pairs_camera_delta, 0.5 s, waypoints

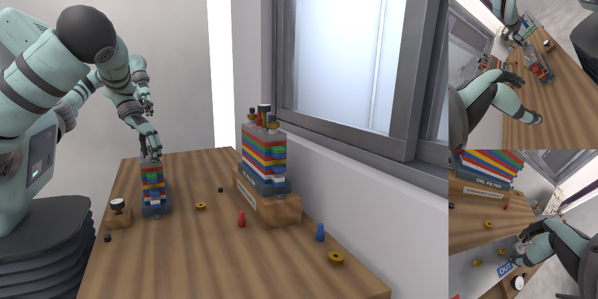R -200 17 729, 5 96 28, 70 17 -69, 37, tips 13 15 105, 19 65 105, 6 63 106. L -296 -142 1018, 5 96 29, -54 -22 82, 70, tips 13 2 104, 20 -81 105, 5 -81 105. Base. Camera 1180, -5 -96 -28

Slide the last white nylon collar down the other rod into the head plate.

R: position x=+15 y=-49 z=-67 grip=-2 thumb thumb_x=+0 thumb_y=+2 thumb_z=+0 index index_x=+0 index_y=-2 index_z=+1 middle middle_x=+0 middle_y=+0 middle_z=+0 | L: position x=+83 y=+35 z=-11 rotation rx=-0.3 ry=-8.6 rz=-2.5 grip=-35 thumb thumb_x=+0 thumb_y=-19 thumb_z=-1 index index_x=+0 index_y=+16 index_z=+0 middle middle_x=+0 middle_y=+16 middle_z=-1 | base forward=+0 left=+0 turn_left=+0.0
